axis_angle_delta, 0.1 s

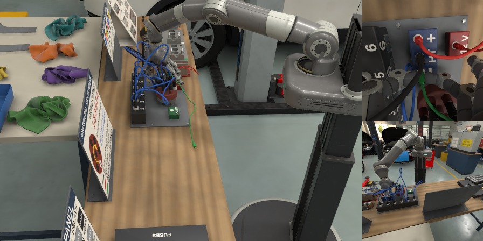R 704 -261 79, -7 -4 -100, -99 -13 8, 6, tips 0 -18 157, 30 94 176, 0 12 160, -30 106 172. Base. Camera 338 1501 1171, 11 -79 -60, -99 -17 3

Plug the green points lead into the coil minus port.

position: 0.0 0.0 -1.0; rotation: -0.71 0.70 0.14 0.2; gripper: 0.0; thumb: 0.0 1.5 -0.8; index: 0.0 0.1 0.0; middle: 0.0 -2.5 -1.7; ring: 0.0 0.3 -0.2
